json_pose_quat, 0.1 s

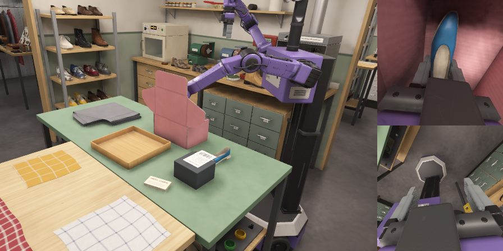R 369 -210 472, 0 0 -100, 0 -100 0, 94. L 665 228 34, 10 9 -99, -73 -67 -14, 38. Base. Camera 730 1412 607, -9 -91 -41, -100 8 5
{"right": {"position": [0.369, -0.210, 0.472], "rotation": [0.001, -1.000, -0.001, -0.001], "gripper": 0.094}, "left": {"position": [0.665, 0.228, 0.034], "rotation": [0.062, -0.914, 0.401, -0.027], "gripper": 0.038}, "base": [0.000, 0.000, 0.000]}

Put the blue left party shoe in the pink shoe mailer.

{"right": {"position": [0.368, -0.210, 0.472]}, "left": {"position": [0.666, 0.228, 0.026], "rotation": [0.063, -0.914, 0.400, -0.028], "gripper": 0.000}}
